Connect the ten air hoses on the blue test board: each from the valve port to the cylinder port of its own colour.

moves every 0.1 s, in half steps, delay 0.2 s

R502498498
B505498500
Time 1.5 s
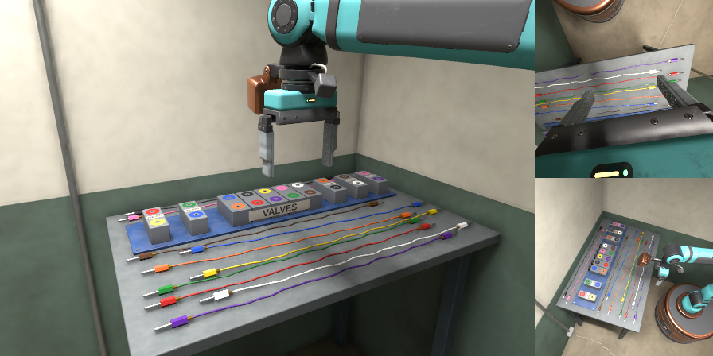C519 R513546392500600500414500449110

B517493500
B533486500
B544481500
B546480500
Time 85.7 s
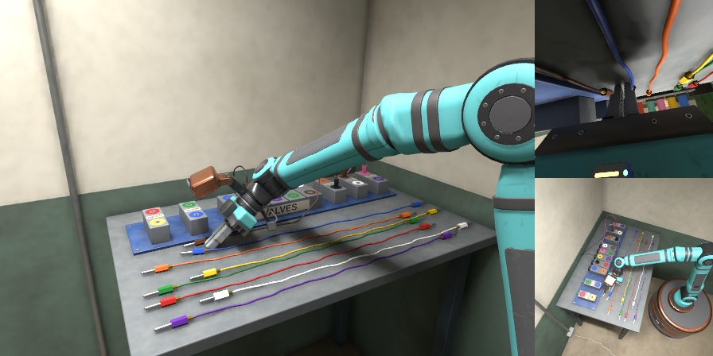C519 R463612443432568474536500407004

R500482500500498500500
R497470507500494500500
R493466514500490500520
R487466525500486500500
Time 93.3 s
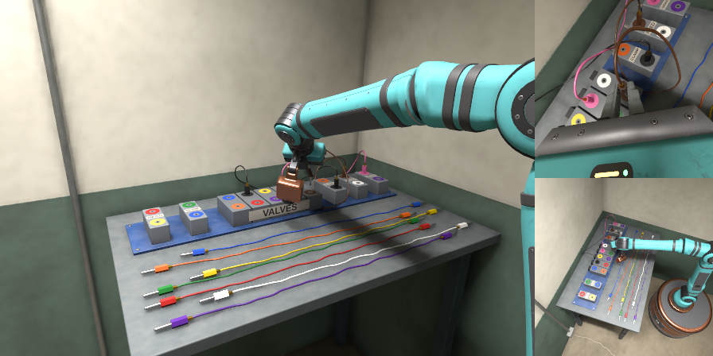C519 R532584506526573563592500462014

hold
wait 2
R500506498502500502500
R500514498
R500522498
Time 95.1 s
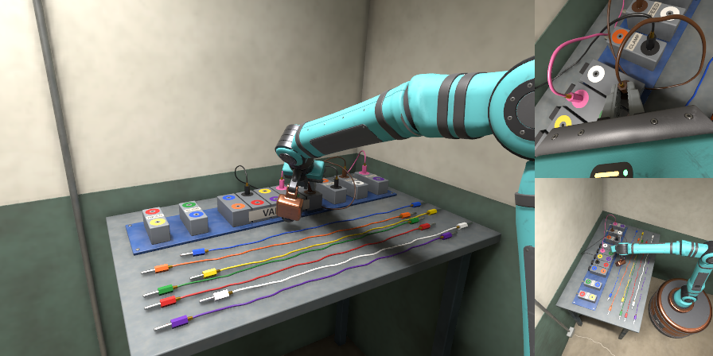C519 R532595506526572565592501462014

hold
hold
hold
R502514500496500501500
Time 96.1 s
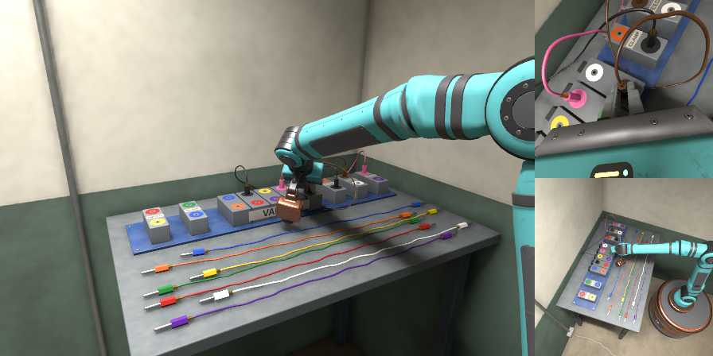C519 R532597507526573564592500462016

R501492496
R498480492
R495462487498500502500
R491434477495502507500
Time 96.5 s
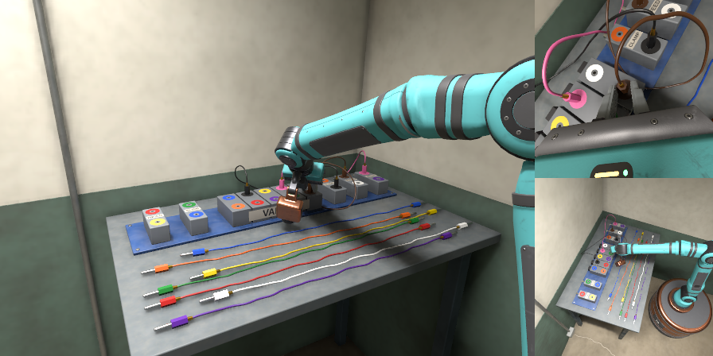C519 R532597507526572564592500462024

R485412469490504512500
R471402453482510522500
R453410439473514533500
R428438418463518545500
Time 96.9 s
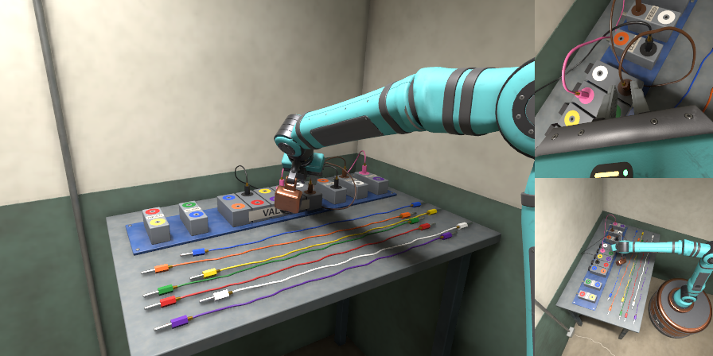C519 R531588504524575562592503461024

R404472403457522553500
R385506389452526558500
R373526381450528559500
R368534378448530559500
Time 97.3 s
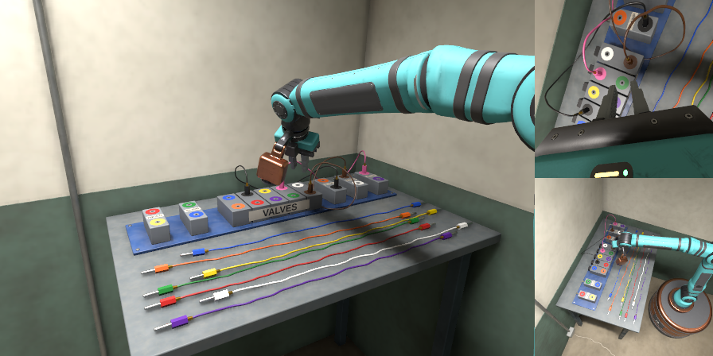C519 R520576491510589545586515451024

R368536378445530557500
R370536380445530555500
R371536382445530555500
R373538383444530554500
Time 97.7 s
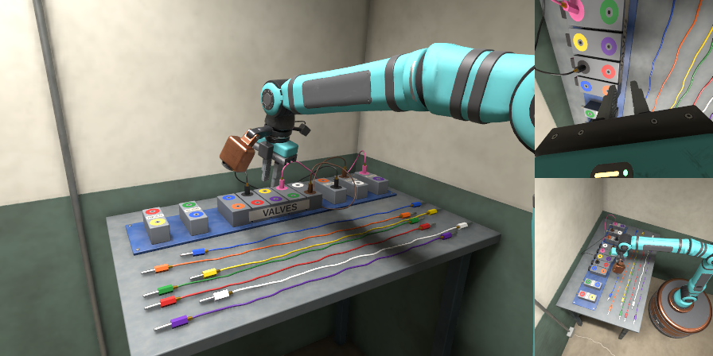C519 R498581471484597517568524431024

R378540386442530552500
R389550400445528549500
R403558417450524544500
R430564442461520535500
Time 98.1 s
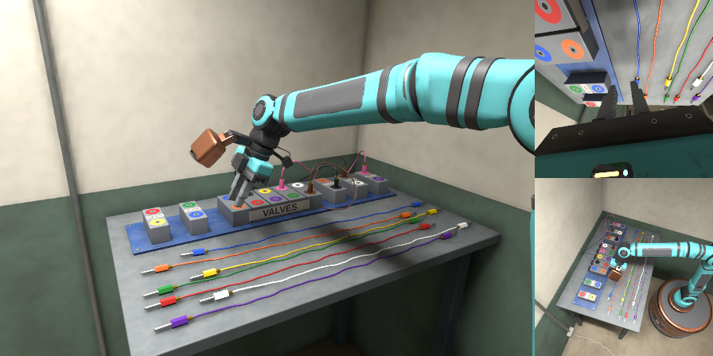C519 R476587451455589492548516414024

R451562464471514527500
R473546481482510518500
R488530492
R497514497495502505500
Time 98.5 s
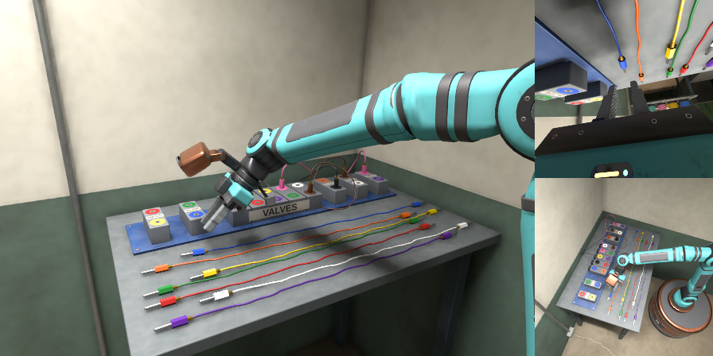C519 R462597439435573478534503406024

R500506498
hold
hold
hold
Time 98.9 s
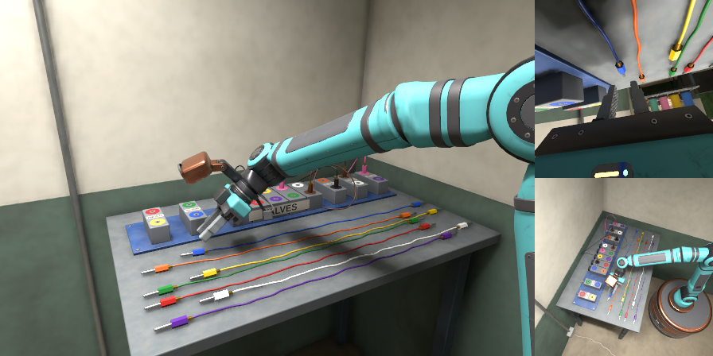C519 R460601438431568476532500405024

R500504498
R497512497
R493524495
R490532494
R490536494
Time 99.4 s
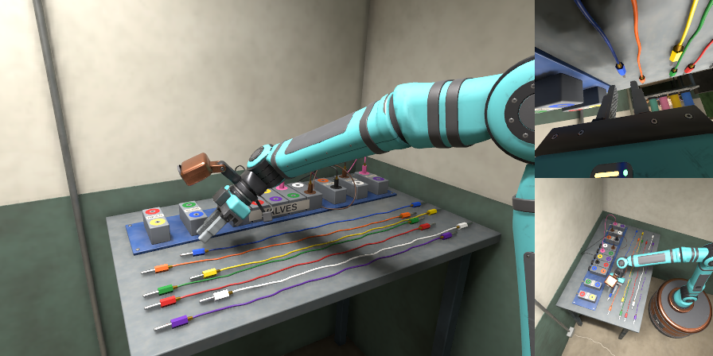C519 R460602438431568476532500405024

R493534495
R495528497
R498520498
R500512498
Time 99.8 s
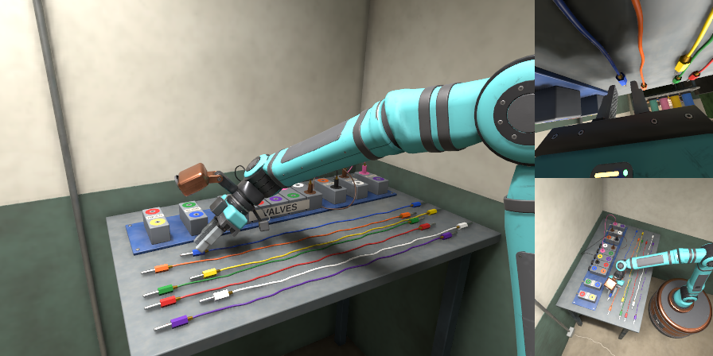C519 R458609437431568476532500405024

R502506500
hold
R502502500
hold
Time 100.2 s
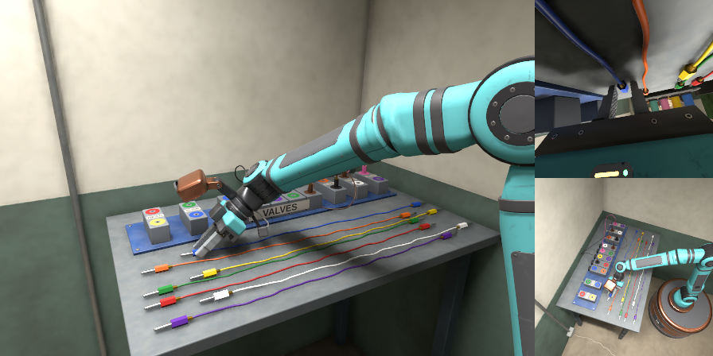C519 R457612437431568476532500405024

R502502500500498500476
hold
hold
hold
hold
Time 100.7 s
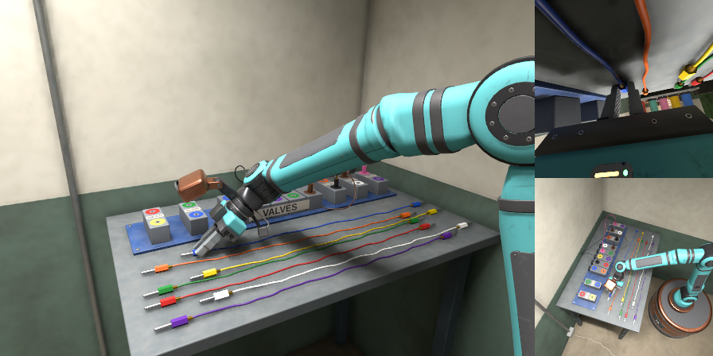C519 R458612437431568476533500406015

hold
R502494498501500496500
R504482499502498491500
R506458501507492484500
R509434504510488479500
R510414510512484473500
R514408517513482468500
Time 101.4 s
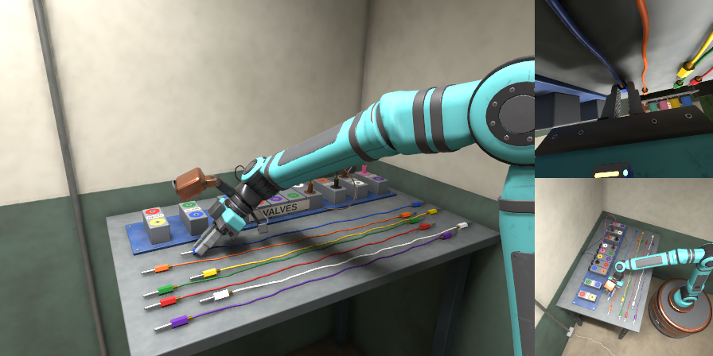C519 R458610437434571476534500406014

R516406525517478465500
R515410531518478463500
R511418532520478463500
R505428532521478465500
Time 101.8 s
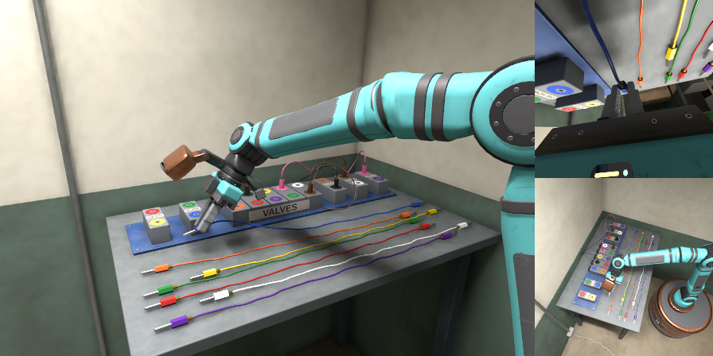C519 R460595440450583476544500410014

R498440527523478466500
R492448526523478466500
R487456523525478466500
R485462524525478468500
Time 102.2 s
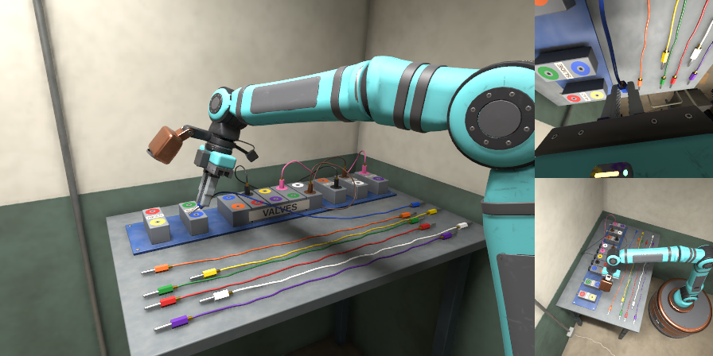C519 R461582446472594482556500417014

R482466522528478469500
R484470522528478469500
R484472522530478469500
R487476523530478471500
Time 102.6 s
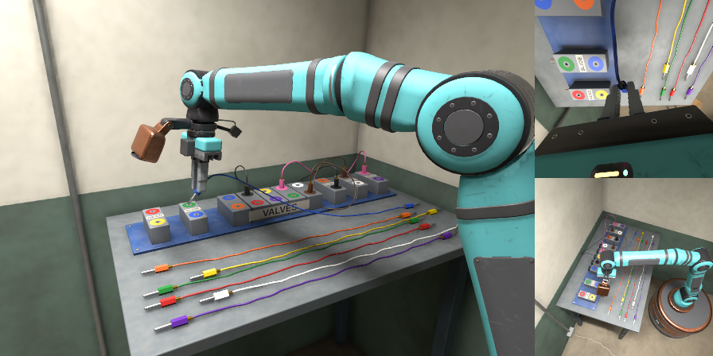C519 R458576449491599492565500424014

R489480523531478473500
R491484525531478475500
R493488524533478474500
R494492526534478476500
